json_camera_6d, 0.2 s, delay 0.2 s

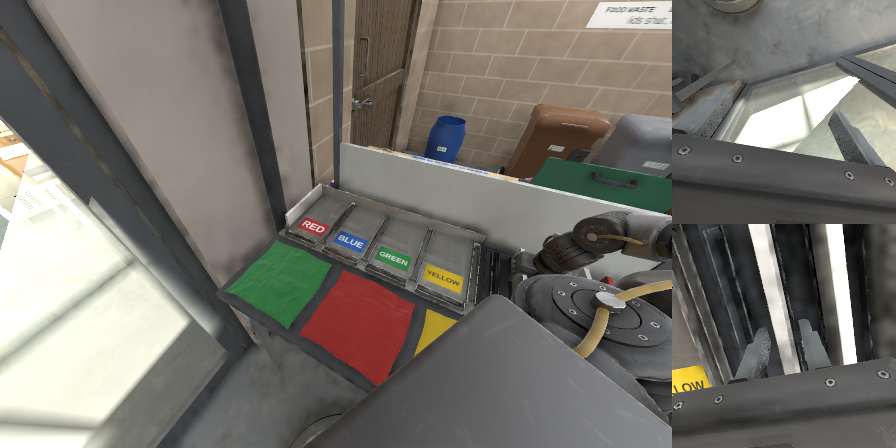R 567 170 685, 14 52 84, 88 33 -35, 34. L -531 261 172, 0 73 68, -85 36 -38, 110. Base. Head -32 43. Camera 643, 0 -73 -68
{"right": {"position": [0.567, 0.170, 0.685], "rotation": [0.461, -0.787, 0.410, 0.876, 0.328, -0.354], "gripper": 0.034}, "left": {"position": [-0.531, 0.261, 0.172], "rotation": [0.524, 0.580, -0.624, -0.851, 0.358, -0.384], "gripper": 0.110}, "base": [0.000, 0.000, 0.000], "head": [-0.551, 0.749]}

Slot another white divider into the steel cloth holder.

{"right": {"position": [0.567, 0.177, 0.691], "rotation": [0.461, -0.788, 0.409, 0.875, 0.329, -0.355], "gripper": 0.034}, "left": {"position": [-0.531, 0.261, 0.172], "rotation": [0.524, 0.581, -0.623, -0.851, 0.357, -0.384], "gripper": 0.110}, "base": [0.000, 0.000, 0.000], "head": [-0.549, 0.749]}
